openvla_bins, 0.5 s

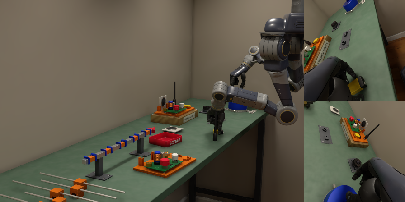R 499 -71 2473, -1 98 19, -95 5 -30, 17, tips 15 25 124, 15 70 126, 6 43 74, -10 40 66, -21 39 59. L 317 139 2014, -1 98 19, -4 19 -98, 27, tips 15 -18 124, 15 -76 126, 7 -43 74, -10 -41 66, -22 -39 59. Base. Camera 533, 1 -98 -19

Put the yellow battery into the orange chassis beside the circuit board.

128 128 128 128 128 128 43 128 128 128 128 128 128 128 128 128 128 128 128 128 128 128 128 128 128 128 128 128 51 128 124 128 128 132 128 128 128 128 128 128 128 128 128 128 128 128 128
